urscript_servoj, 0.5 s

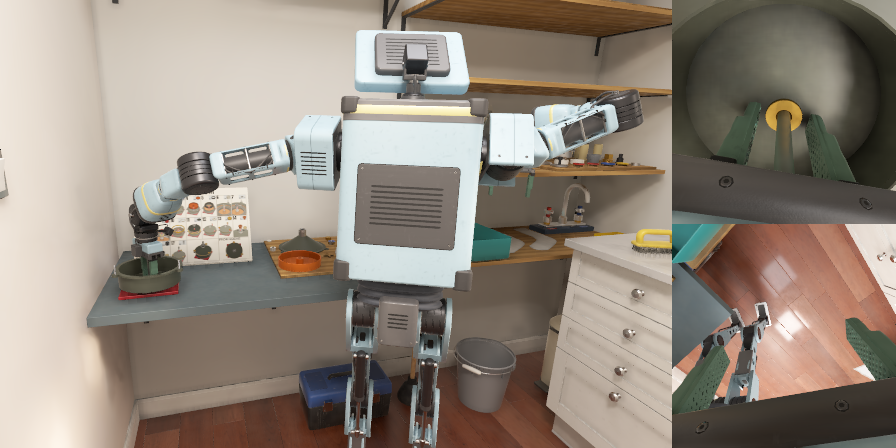R joints -20 116 29 126 108 -77 46, 326 -348 1117, 0 0 -100, 0 -100 0, 110. L joints 113 120 -134 60 98 -60 -91, -24 795 840, 0 0 -100, -53 -85 0, 44. Torso joints 519. Base. Camera -1169 5 1359, 95 16 -25, 17 -99 3
servoj([-0.3522, 2.0176, 0.5068, 2.2026, 1.8903, -1.3355, 0.8070]) # right
rq_move(0) # right
servoj([1.9782, 2.1004, -2.3415, 1.0491, 1.7100, -1.0525, -1.5920]) # left
rq_move(153) # left
set_torso([0.519])
set_base([0.000, 0.000, 0.0000])

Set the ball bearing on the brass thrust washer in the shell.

servoj([1.7650, 2.1538, -2.0659, 1.2041, 1.6922, -1.1549, -1.5258]) # left
rq_move(146) # left
set_base([0.000, 0.000, 0.0001])
